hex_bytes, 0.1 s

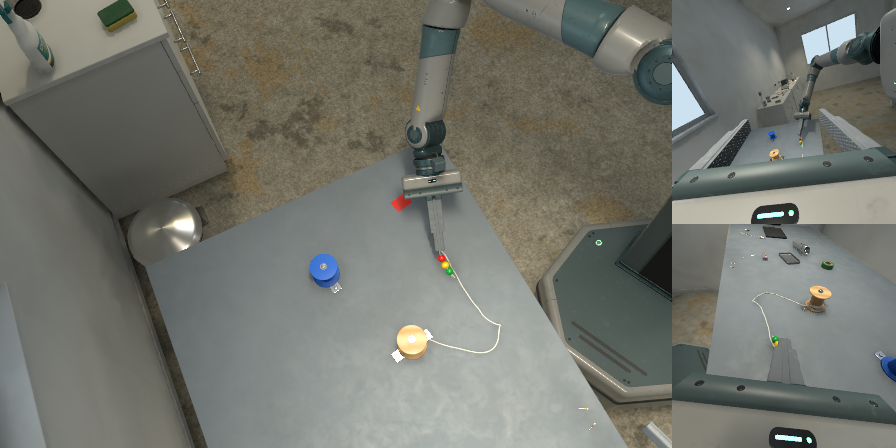R 77 1444 586, 8 59 -81, -100 1 -10, 0. L 397 1066 167, -62 7 78, 78 16 61, 128. Camera 2305, -10 91 41, 99 11 0

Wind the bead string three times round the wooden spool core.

788832809800800800FFF800800800800800800000
